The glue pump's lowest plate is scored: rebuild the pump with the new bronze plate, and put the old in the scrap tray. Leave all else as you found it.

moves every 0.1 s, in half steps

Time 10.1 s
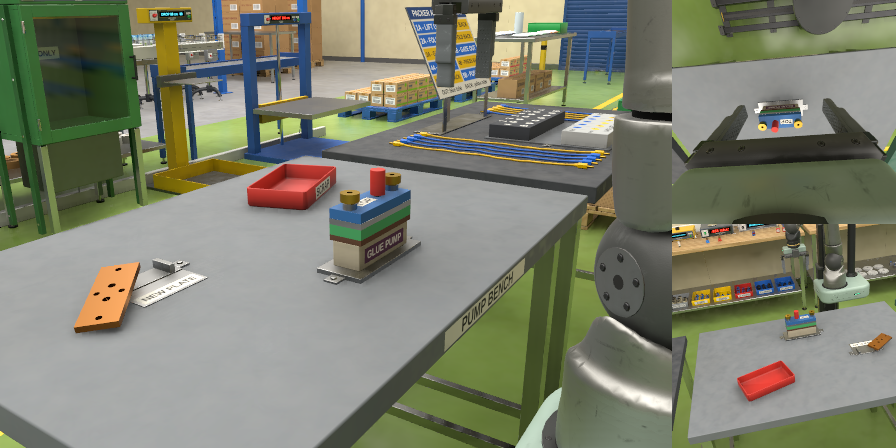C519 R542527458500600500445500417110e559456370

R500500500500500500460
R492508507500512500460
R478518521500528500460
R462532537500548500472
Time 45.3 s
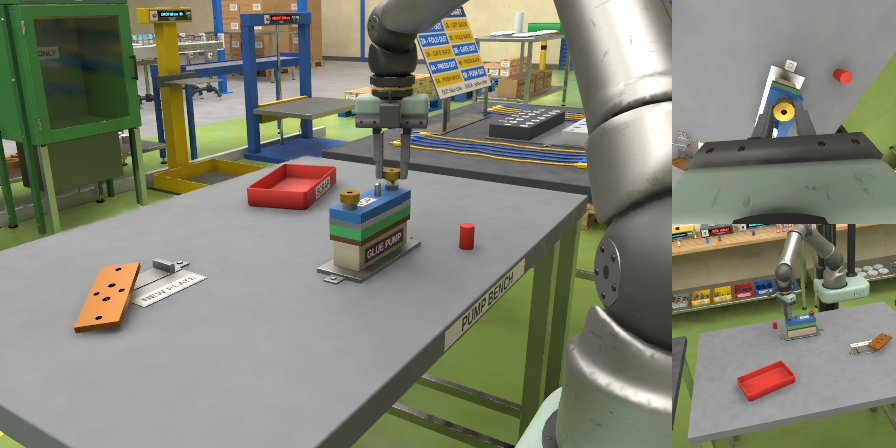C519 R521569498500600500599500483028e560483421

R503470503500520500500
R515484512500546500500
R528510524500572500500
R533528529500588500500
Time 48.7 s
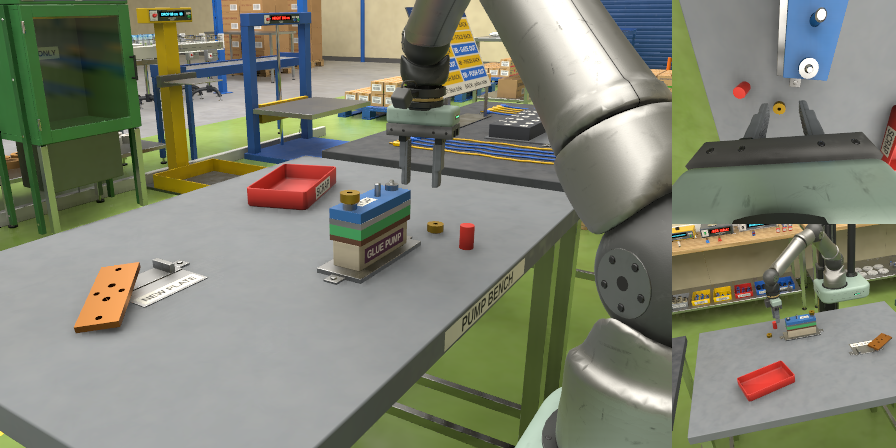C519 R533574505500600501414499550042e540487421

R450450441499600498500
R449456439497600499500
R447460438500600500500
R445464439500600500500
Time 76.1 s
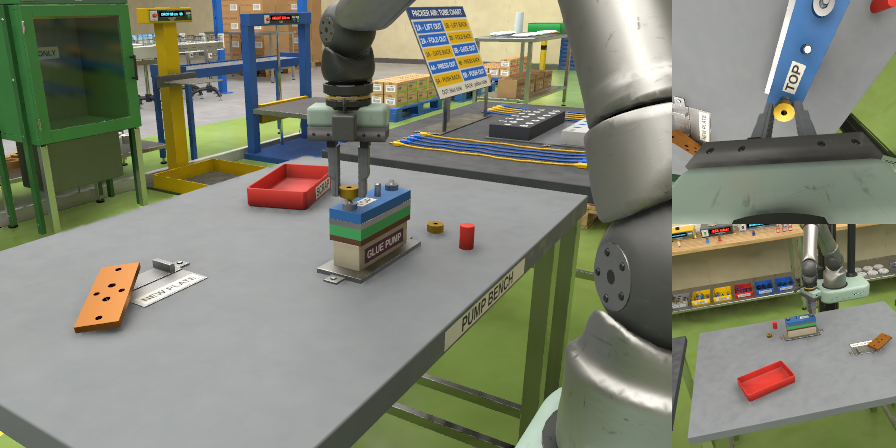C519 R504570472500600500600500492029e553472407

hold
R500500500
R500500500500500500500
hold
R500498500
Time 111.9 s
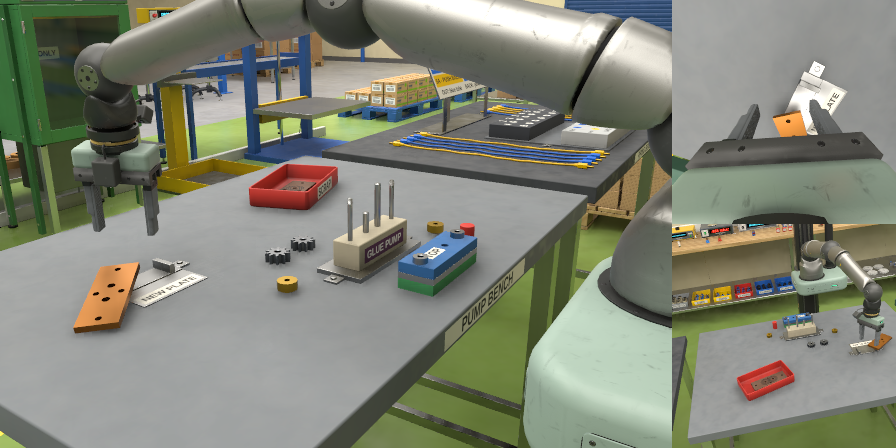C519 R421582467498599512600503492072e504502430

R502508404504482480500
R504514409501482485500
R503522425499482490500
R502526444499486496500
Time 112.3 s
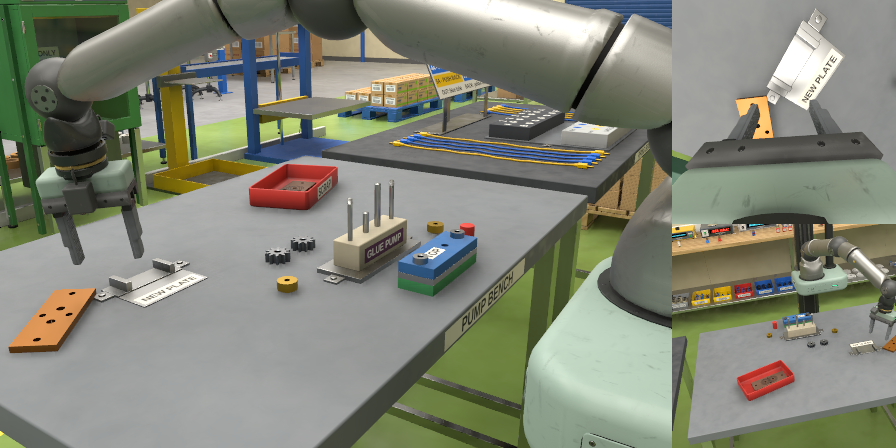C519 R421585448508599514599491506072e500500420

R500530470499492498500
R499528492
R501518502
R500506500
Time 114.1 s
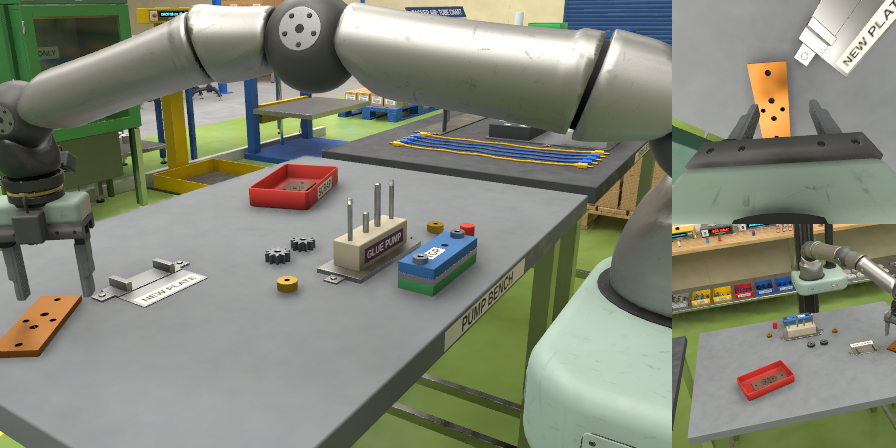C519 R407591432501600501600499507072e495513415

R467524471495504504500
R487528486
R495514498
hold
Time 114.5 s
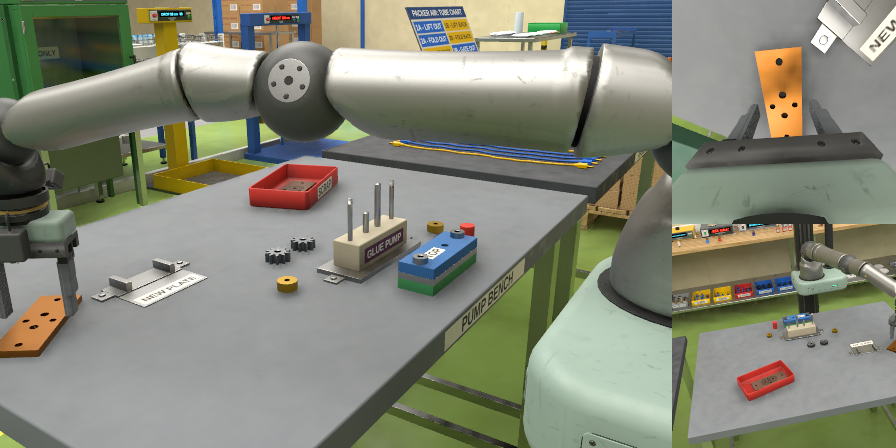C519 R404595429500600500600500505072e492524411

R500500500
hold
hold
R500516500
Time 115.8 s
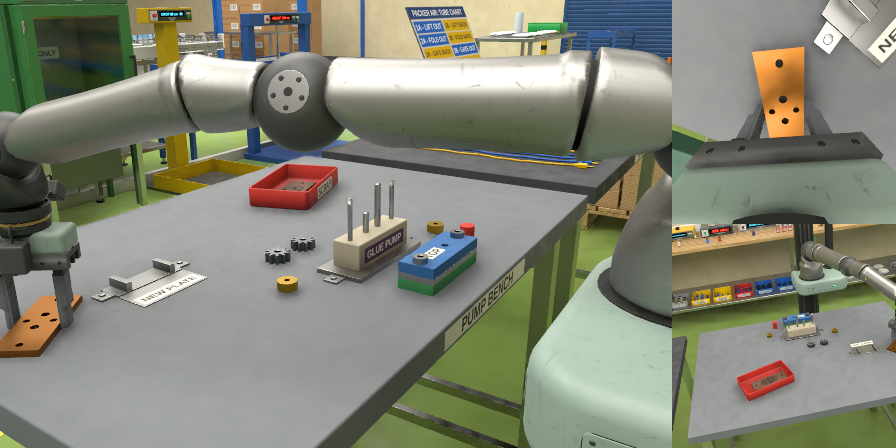C519 R404599429500600500600500505056e492527411

R500496500500500500490
R505482502500502500490
R513464506500504500500
R533450520500508500500
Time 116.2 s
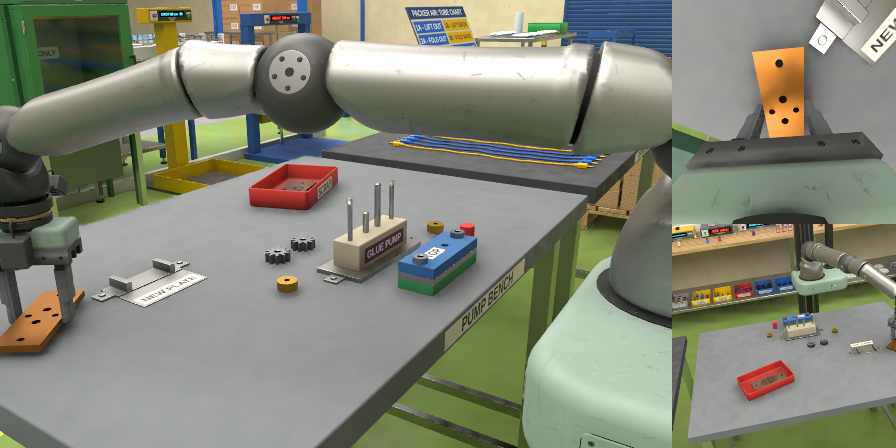C519 R405596430500600500600500504056e493520413

R555448530500510500500
R570452537500512500500
R583456543500514500500
R590460547499516498500
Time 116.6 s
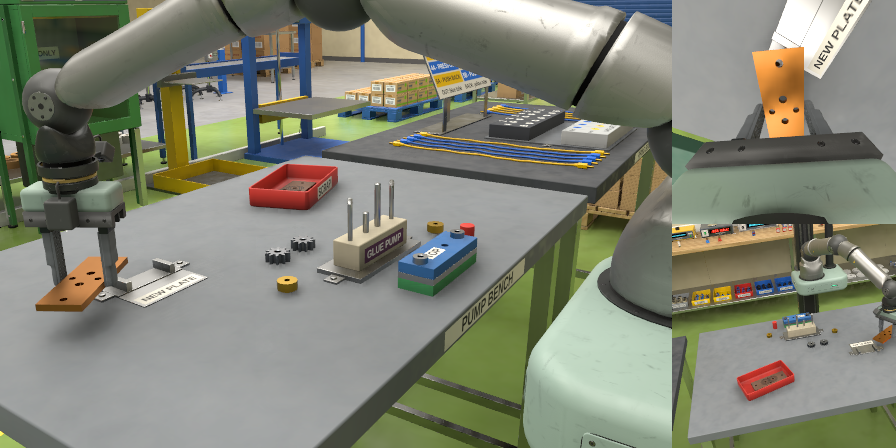C519 R420587438499600501600501494056e503494422

R593460548499516498500
R593464548500516500500
R594468550500516500500
R594470550499516498500
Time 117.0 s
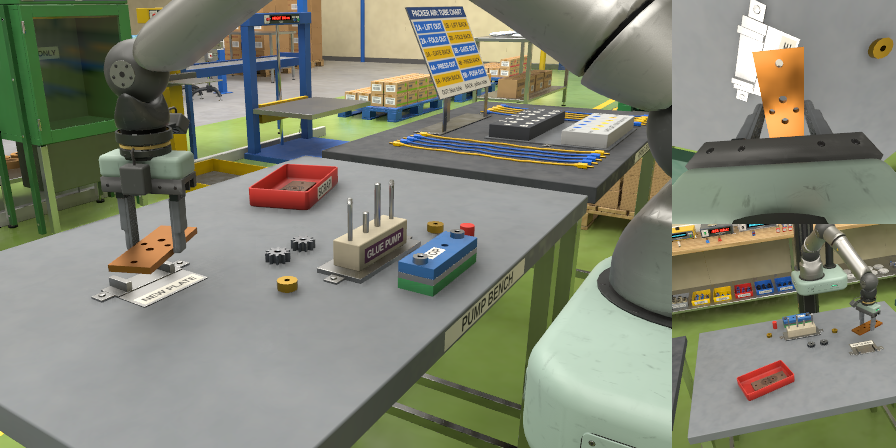C519 R441580448499600501598501482056e518476428

R593470548499516498500
R593470548500516500500
R594472550500514500500
R594474550499514498500
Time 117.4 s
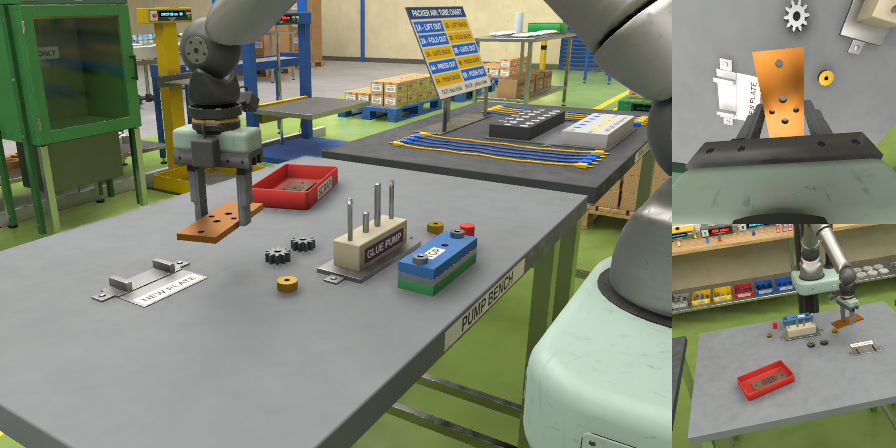C519 R462574459500600500595501470056e532464431

R594476550499516498500
R594476550500516500500
R596476549500516500500
R596478549500516500500
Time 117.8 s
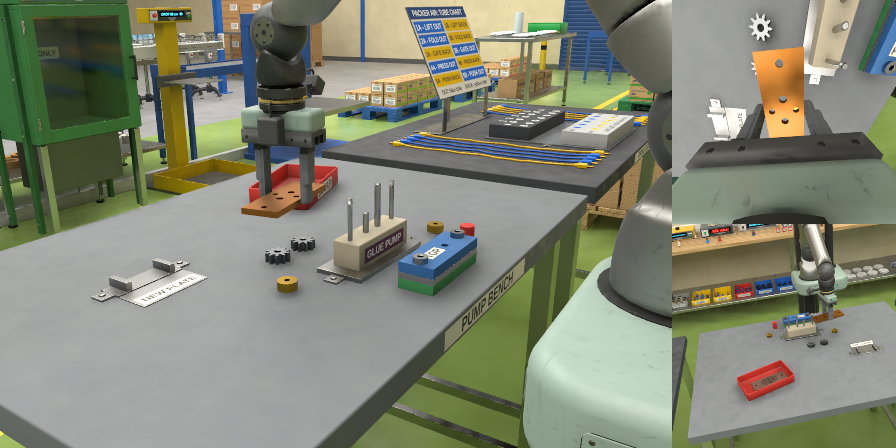C519 R483569470500600500591500458056e545456432

R594480550500516500500
R594484550500516500500
R593488548500514500500
R578494541499512498500
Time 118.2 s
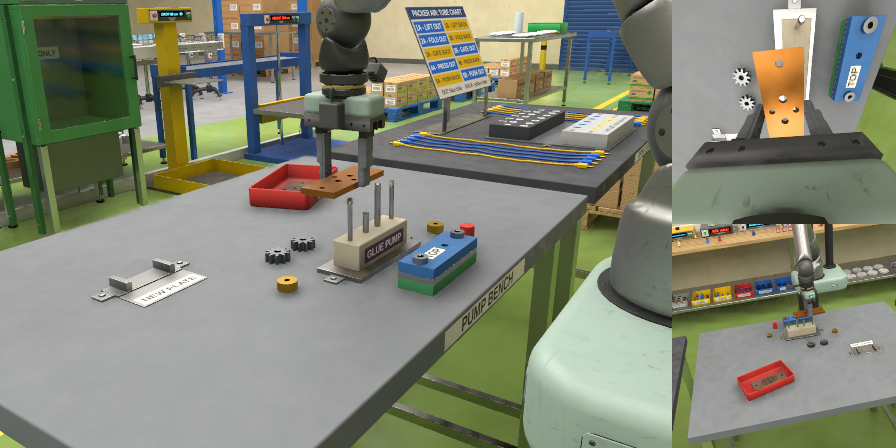C519 R505567481500600500585500448056e557451433

R555502530499510498500
R531506517500506500500
hold
hold
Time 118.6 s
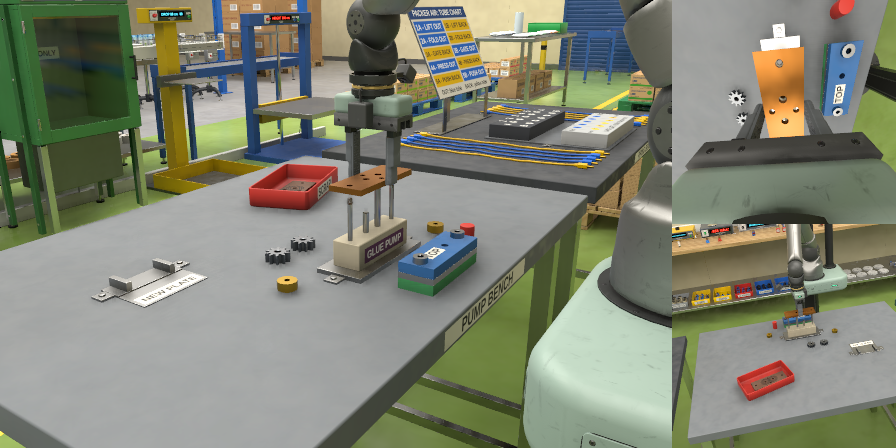C519 R513568485500600500583500444056e560451434

hold
hold
R500500500
R500504500
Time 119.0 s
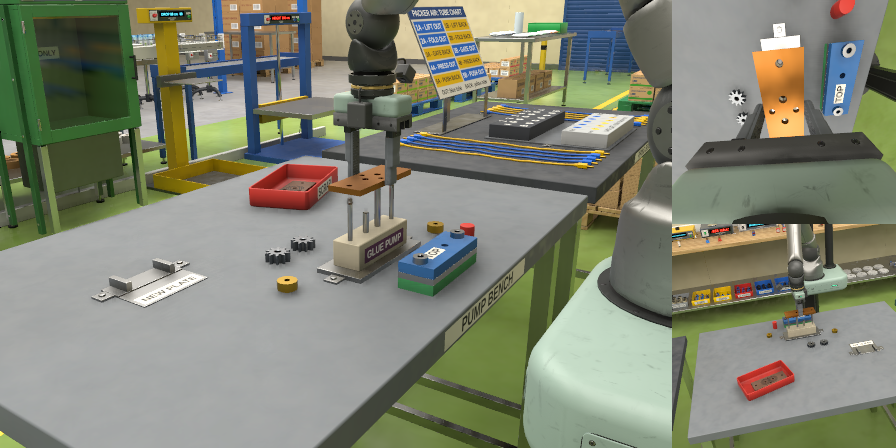C519 R513568485500600500583500444056e560451434

R500512500
R500520500
R500530500
R500540500
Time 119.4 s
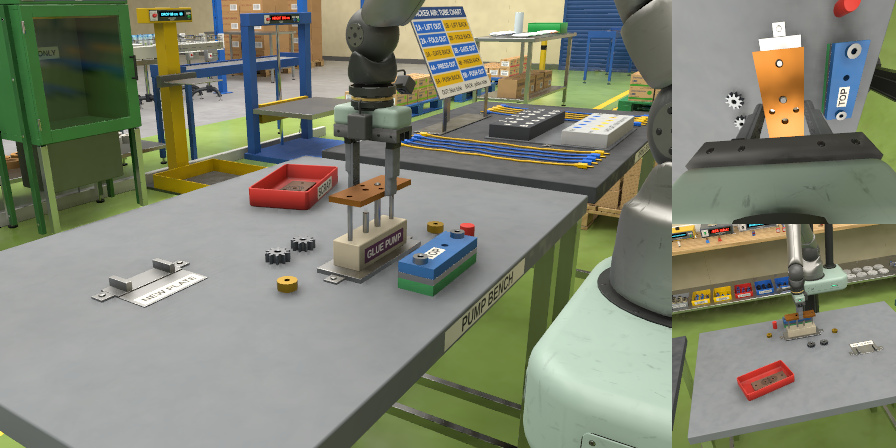C519 R513573485500600500583500444056e558453437

R500548500
R500550500
R500544500
R500532500
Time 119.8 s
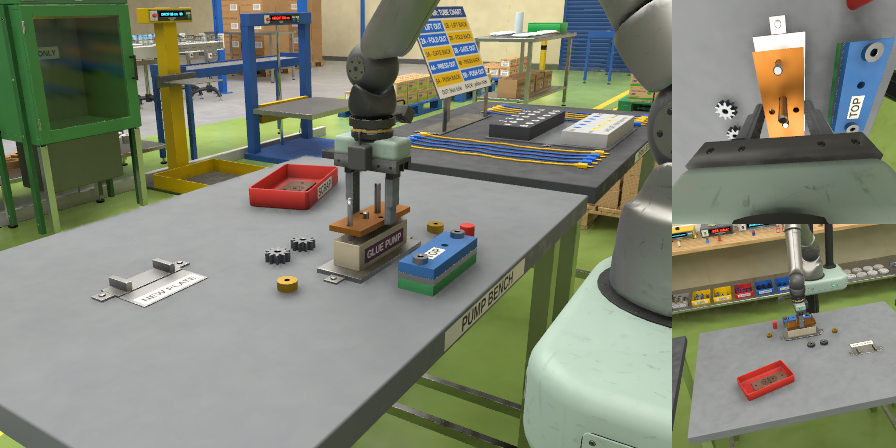C519 R513585485500600500583500444056e555459442

R500516500
hold
hold
R499502498500500500516
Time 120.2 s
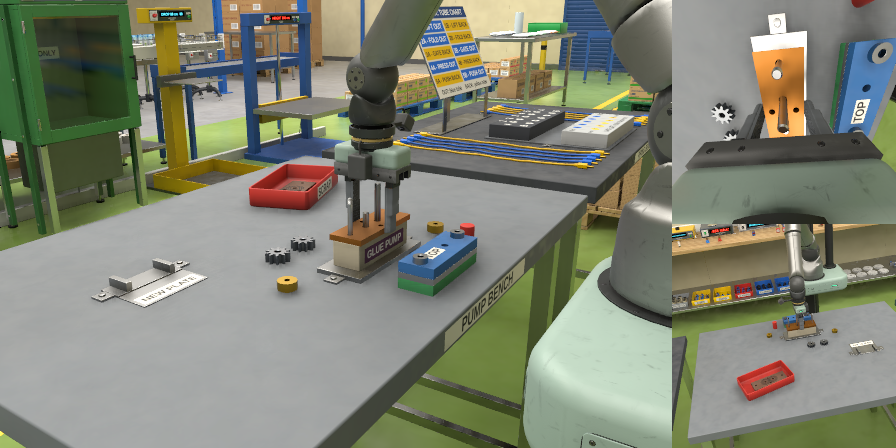C519 R513587486500600500583500444056e554460443

hold
R500500500
hold
R500496500
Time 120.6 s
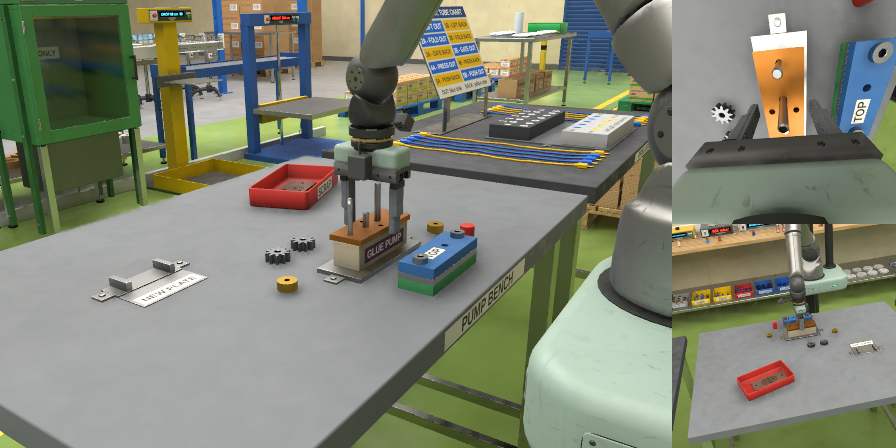C519 R513587485500600500583500444072e554460443

R500480500500502500500
R496462501500504500500
R481448507500508500500
R461444516500514500482
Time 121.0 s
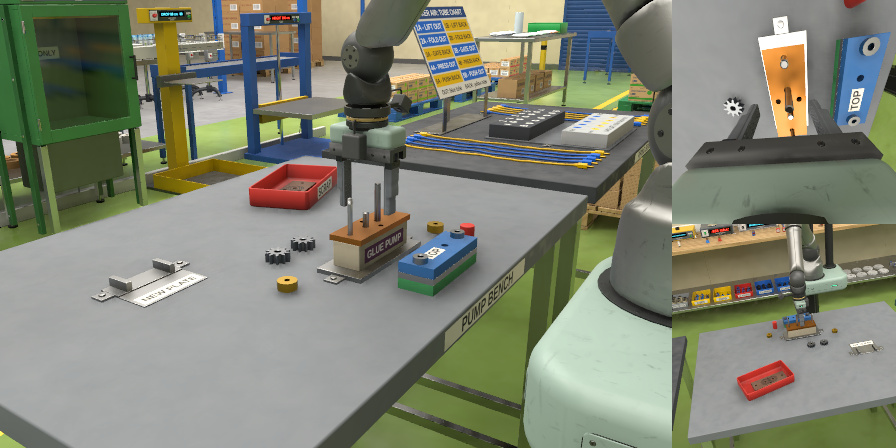C519 R510578487500600500580500440072e555457440

R437464526500518500500
R420492532500518500500
R416524533498518501500
R422546531500518500500
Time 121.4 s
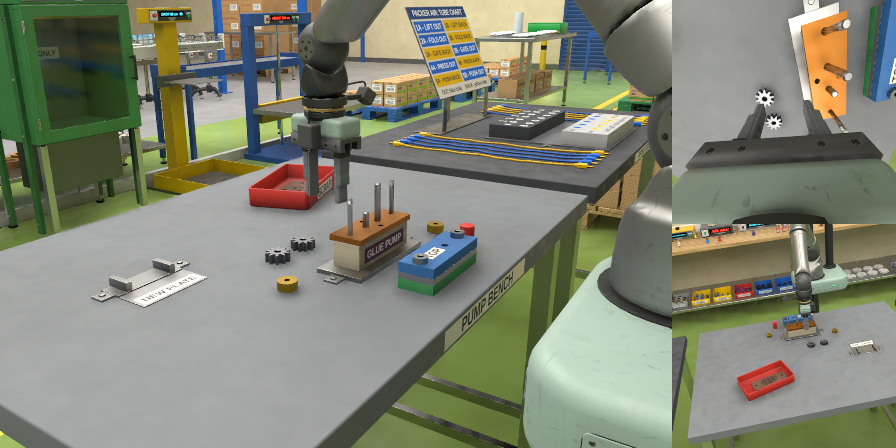C519 R493578494500600499570499429054e547463443

R439564525500518500500
R455574518500516500500
R477562512503512501500
R491542503503508501500
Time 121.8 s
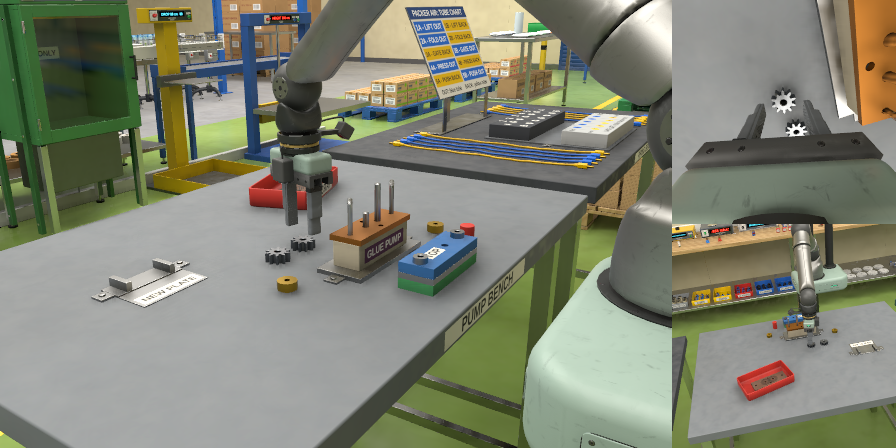C519 R484592497500600500562500422054e536477449

R498520501
hold
hold
hold
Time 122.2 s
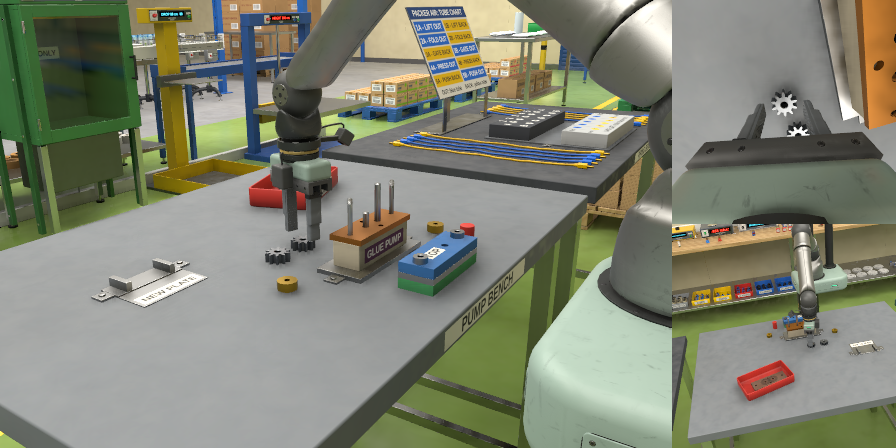C519 R484594497500600500562500421054e536478449

hold
R500512500
R502522499
R502524499
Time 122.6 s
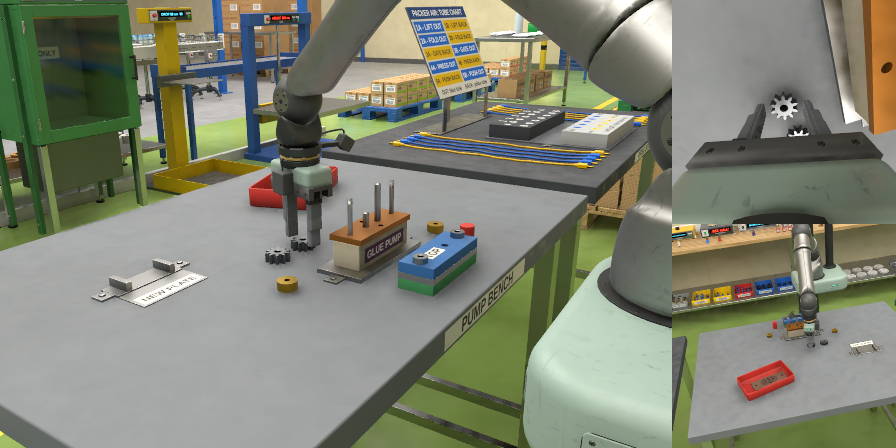C519 R484597497500600500562500421054e535479450

R502520499
R500512500
hold
R500500500
hold
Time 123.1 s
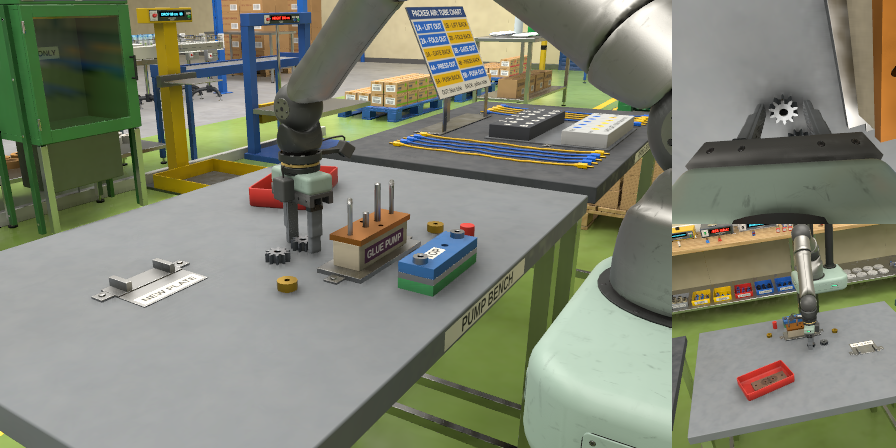C519 R485599497500600500562500421054e534481451

R500500500500500500460
R500500500500500500460
R500500500500500500460
R500500500500500500490
R500496500500500500490
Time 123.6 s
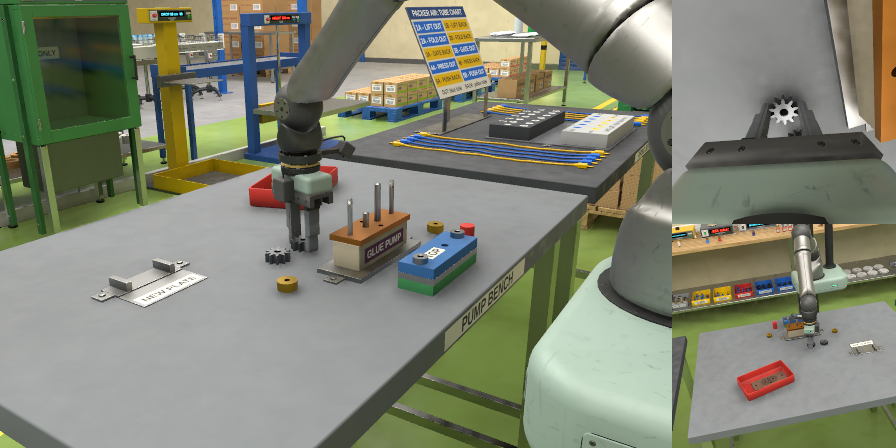C519 R485599497500600500562500421039e534481451

R500480500500500500490
R502458499
R511432496
R525414493
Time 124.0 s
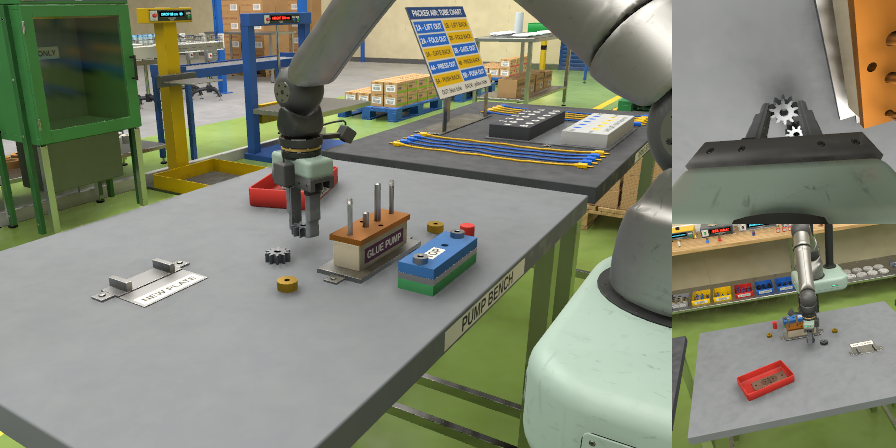C519 R485590497500600500562500421039e537475448

R541410490
R554418485
R566428481
R576440480
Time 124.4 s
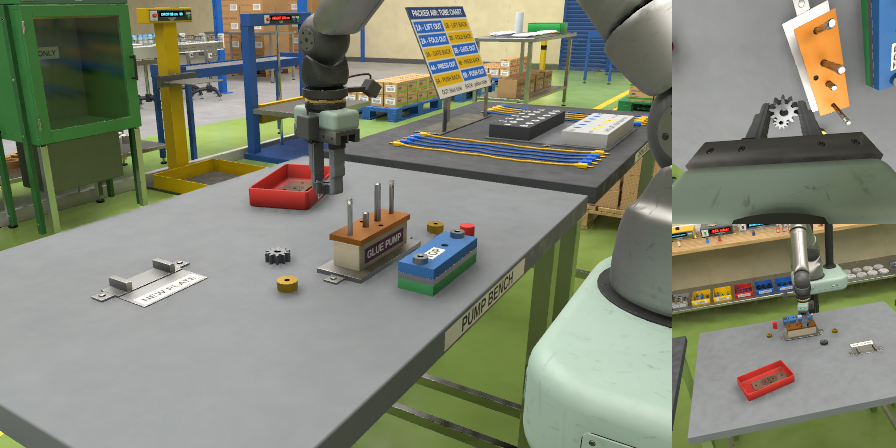C519 R497572494500600501562501421039e548460440

R581456478
R579474479
R558496484
R533512491
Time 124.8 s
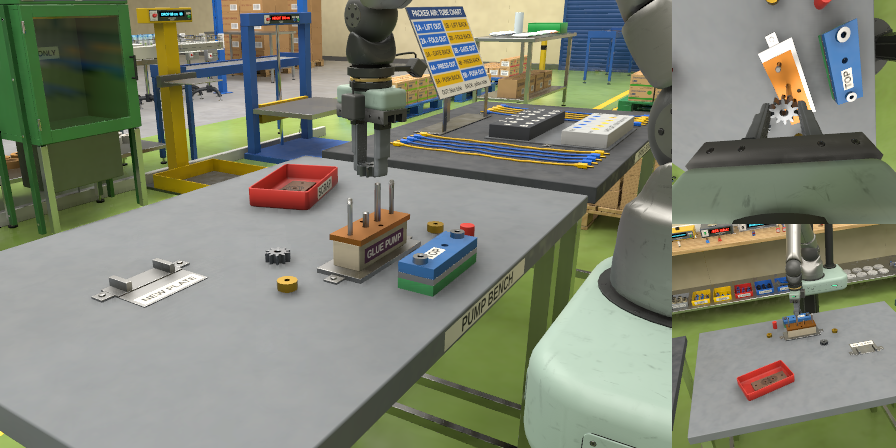C519 R513566489500600500562500421039e558451434

R514512497
hold
hold
hold
R500502500
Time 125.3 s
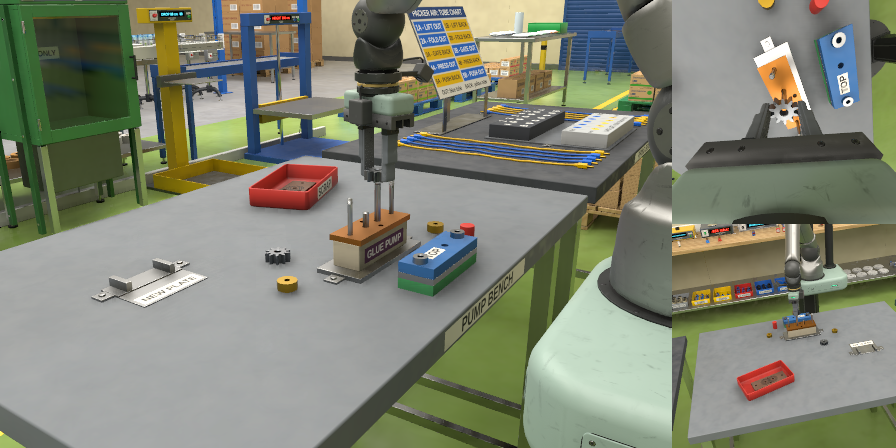C519 R515567489500600500562500421039e559451434

R500508500
R500514500
R500520500
R500530500
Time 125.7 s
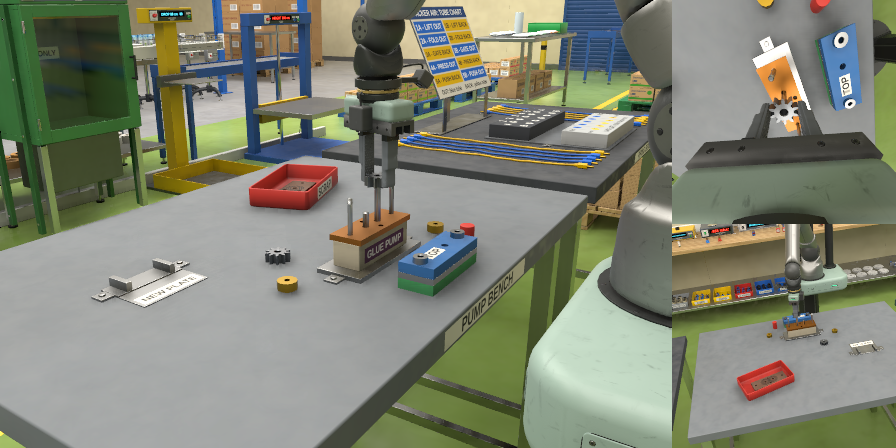C519 R515570489500600500562500421039e558453435

R498538501
R498544501
R498546501
R498542501
